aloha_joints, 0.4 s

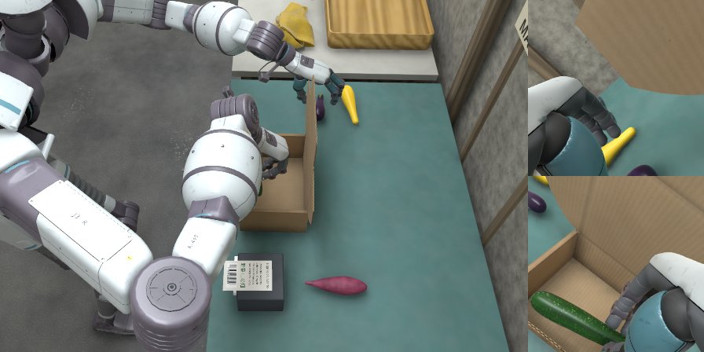R joints 111 41 -98 127 62 -75 83, 554 -20 154, -28 3 -96, 95 16 -27, 15, tips 22 38 153, 30 74 154, 5 74 154. L joints 46 50 -29 117 25 -64 33, 725 292 93, 24 7 -97, -96 14 -23, 64, tips 21 -16 153, 30 -100 155, 6 -101 154. Torso joints 473. Base. Camera 587 -774 1168, -1 58 -81, 100 3 0
[0.803, 0.877, -0.509, 2.033, 0.431, -1.124, 0.582, 0.54, 0.021, -0.016, 0.153, 0.030, -0.100, 0.155, 0.006, -0.101, 0.154, 1.939, 0.723, -1.715, 2.216, 1.080, -1.315, 1.443, 0.13, 0.022, 0.038, 0.153, 0.030, 0.074, 0.154, 0.005, 0.074, 0.154, 0.473, 0.000, 0.000, 0.000]

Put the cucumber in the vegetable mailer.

[0.803, 0.877, -0.509, 2.032, 0.432, -1.122, 0.582, 0.54, 0.022, -0.016, 0.153, 0.030, -0.101, 0.155, 0.006, -0.100, 0.154, 1.869, 0.723, -1.770, 2.188, 0.959, -1.236, 1.395, 0.00, 0.023, 0.055, 0.148, 0.030, 0.064, 0.150, 0.006, 0.068, 0.152, 0.473, 0.000, 0.000, 0.000]
